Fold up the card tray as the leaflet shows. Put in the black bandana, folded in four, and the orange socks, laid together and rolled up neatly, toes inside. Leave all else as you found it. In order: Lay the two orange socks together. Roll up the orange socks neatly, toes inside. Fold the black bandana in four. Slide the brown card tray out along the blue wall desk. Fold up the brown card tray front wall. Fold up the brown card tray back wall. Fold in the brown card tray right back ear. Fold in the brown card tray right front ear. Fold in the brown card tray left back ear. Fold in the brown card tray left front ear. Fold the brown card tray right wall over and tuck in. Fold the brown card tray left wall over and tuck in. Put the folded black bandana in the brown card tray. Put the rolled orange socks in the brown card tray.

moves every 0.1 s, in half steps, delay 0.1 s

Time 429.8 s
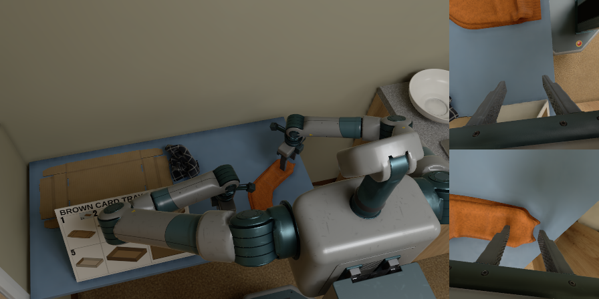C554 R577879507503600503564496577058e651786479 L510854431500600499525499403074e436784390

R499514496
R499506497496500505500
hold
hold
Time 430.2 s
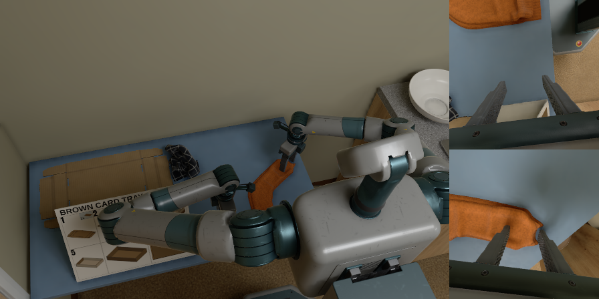C554 R576882507497600497564504577058e653788478 L510854431500600499525499403074e436784390

R503498499
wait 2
R501500498
R501504498
R501506498
R501508498
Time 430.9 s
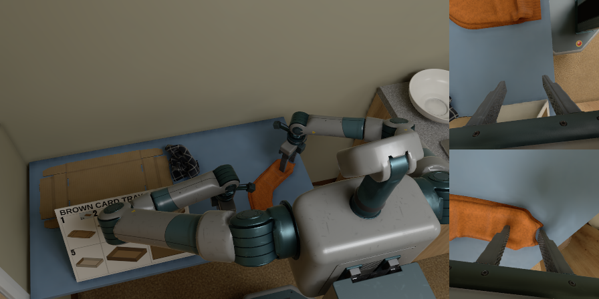C554 R576882507497600497564504577058e654788478 L510854431500600499525499403074e436784390

R501506498
hold
hold
hold
R503506497
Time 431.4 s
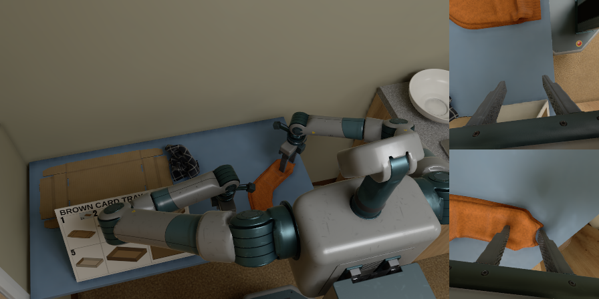C554 R576883507497600496564505577058e653788478 L510854431500600499525499403074e436784390

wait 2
R503506499501500498488
hold
R503506499
hold
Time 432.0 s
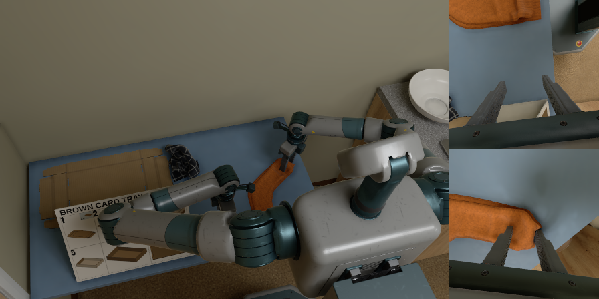C554 R576883507497600496564505577046e653788478 L510854431500600499525499403074e436784390

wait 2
R504506499500500500490
hold
R504506499
hold
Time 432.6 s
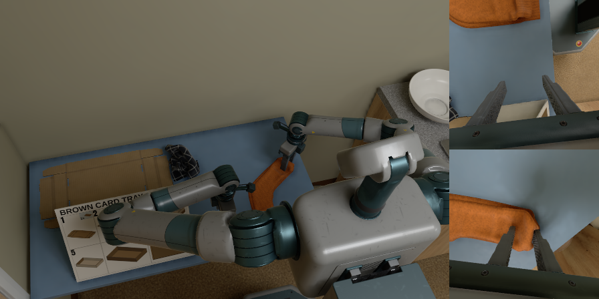C554 R576883507496600496563506577036e653788478 L510854431500600499525499403074e436784390

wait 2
R504506499503502499490
R504506499503502499490
R506506500503500499494
hold
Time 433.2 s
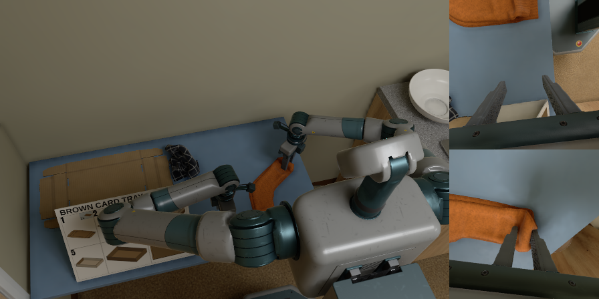C554 R576883507496600496564506577027e653788478 L510854431500600499525499403074e436784390

R506506500501500498500
R504506499501500498497
hold
hold
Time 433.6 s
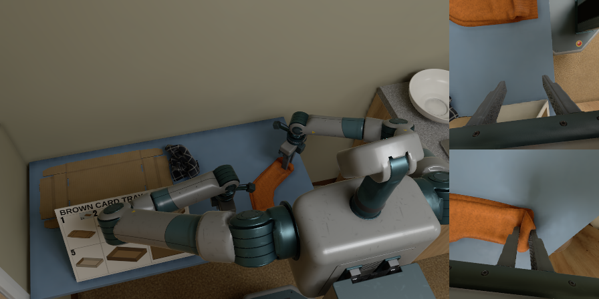C554 R576882507496600496564506577020e653788478 L510854431500600499525499403074e436784390

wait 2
R504506499501502498490
R504506499501502498490
R504508499501500498495
R506508500503500499495
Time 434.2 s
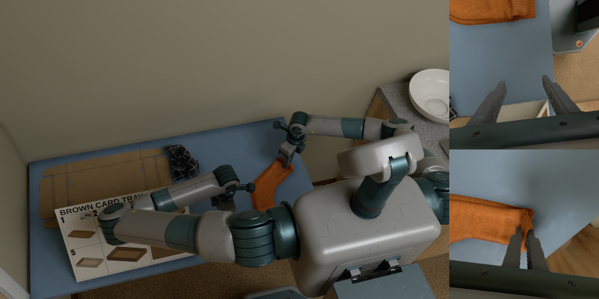C554 R576882507497600496564505577011e653788478 L510854431500600499525499403074e436784390

hold
hold
hold
hold
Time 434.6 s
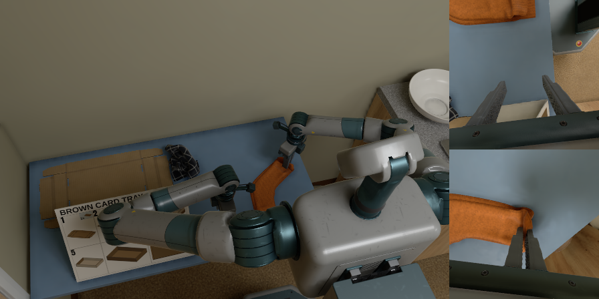C554 R576882507497600496564505577006e653788478 L510854431500600499525499403074e436784390

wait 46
R503496499504500495500
R504492499509500490500
R503486497516500484500
R503480497523500480500
R499478496526500477500
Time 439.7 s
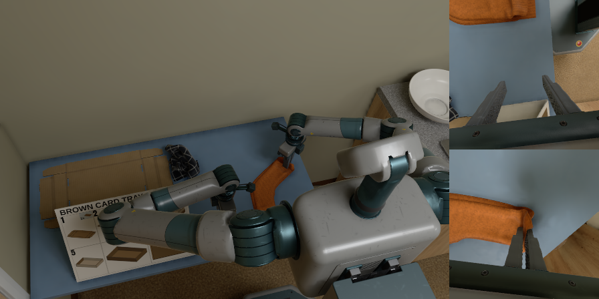C554 R576881507502600502564497577006e651787479 L510854431500600499525499403074e436784390

R497480497529500476500
R494484494529500476500
R493488496529500476500
R493490496523500480490
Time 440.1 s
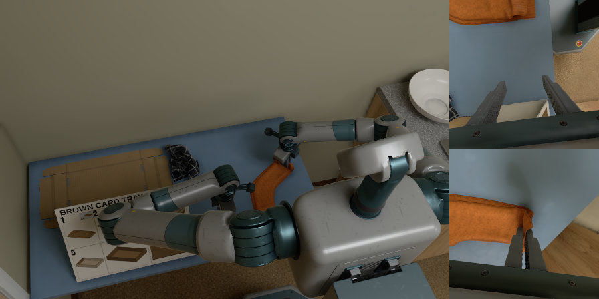C554 R576878506516597519562475574006e643787480 L510854431500600499525499403074e436784390

R497492497518500485500
R499494497
R501496498506500496500
hold
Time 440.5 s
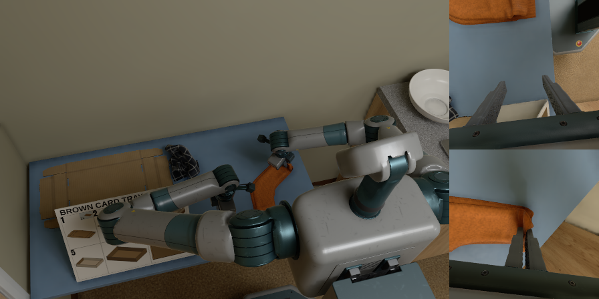C554 R574877506524593528559463571005e639787479 L510854431500600499525499403074e436784390

hold
hold
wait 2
R499498496503500497500
R498496493509500492500
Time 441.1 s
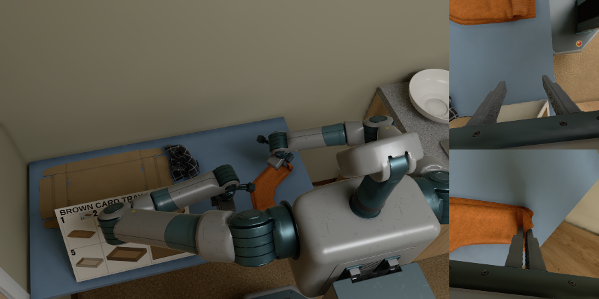C554 R574877506524593529559462571005e638787479 L510854431500600499525499403074e436784390

R495494490515500486500
R492492487521500482500
R489490484526500479500e432500495
R489492484526500477500e421488497
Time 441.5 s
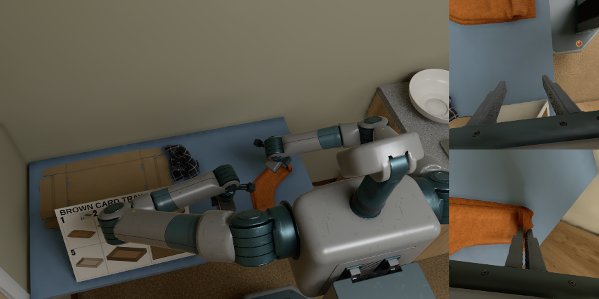C554 R573876504532587537556452567005e630788478 L510854431500600499525499403074e436784390

R488494486526500477500e415484495
R488498486526500477500e411486490
R488502486526500477500e409492481
R490504486526500477500e409496475
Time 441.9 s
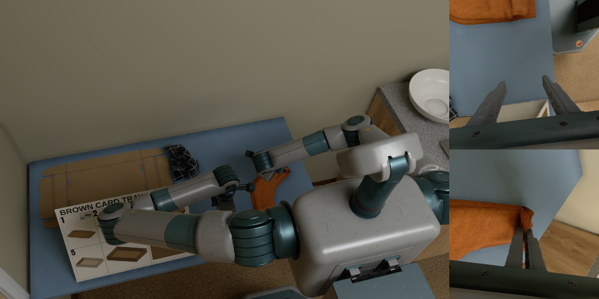C554 R571876502542576550548434558005e615786477 L510854431500600499525499403074e436784390

R490508484526500479500e417510464
R490510484523500480500
R492510487518500485500
R494508492514500490500
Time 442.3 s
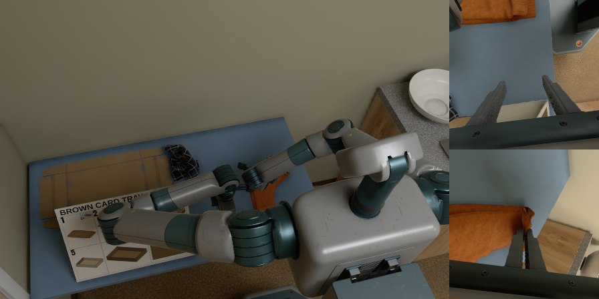C554 R569877500550563559540422549005e605787472 L510854431500600499525499403074e436784390

hold
R501502496
hold
hold
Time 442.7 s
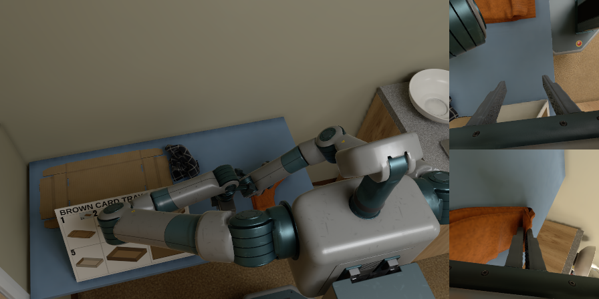C554 R568879499553557563537418544005e600790468 L510854431500600499525499403074e436784390

R504492501500500500512
R508488502
R507488504
hold
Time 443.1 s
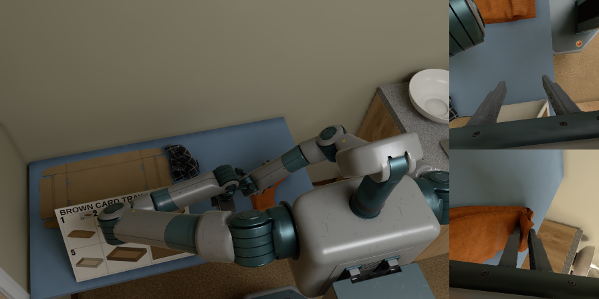C554 R568878499553557563536418544017e601790469 L510854431500600499525499403074e436784390

hold
hold
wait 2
R504492501500500500514
R506488502
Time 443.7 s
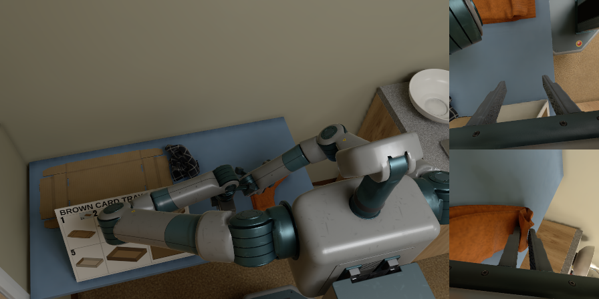C554 R569877500553557563536418544017e601789469 L510854431500600499525499403074e436784390

R507488504
R506494502
hold
hold
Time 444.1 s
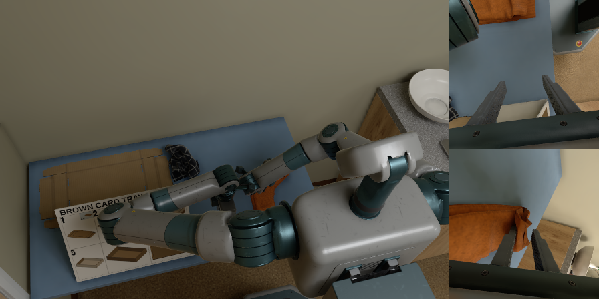C554 R569876500553557563536418544031e602788470 L510854431500600499525499403074e436784390

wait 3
R497496495
R495494490e485490499
R490490484e479482501
R487484481e476478503
